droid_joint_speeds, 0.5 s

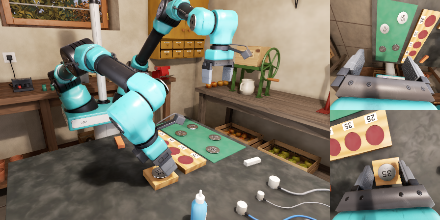R joints -9 69 41 11 69 95, 828 -71 892, 0 50 -86, 100 0 -1, 63. L joints -11 40 72 -21 73 18, 721 230 1085, 0 0 -100, 0 -100 0, 94. Camera 1236 -327 1221, -79 51 -34, 53 85 1

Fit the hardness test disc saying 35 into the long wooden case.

[0.01, 0.04, 0.00, 0.00, -0.03, -0.02, 0.33, 0.00, 0.00, 0.00, 0.00, 0.00, 0.00, 0.00]
